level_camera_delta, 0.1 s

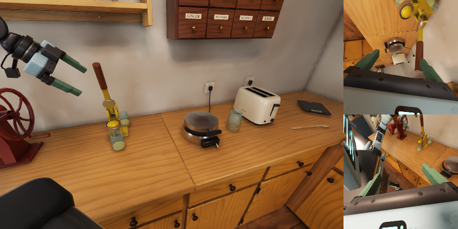R 206 -28 121, -78 56 28, 32 -1 95, 110. L -311 138 468, 55 72 43, -21 -38 90, 110. Camera 1454, 0 51 86, 100 0 0

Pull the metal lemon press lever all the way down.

done
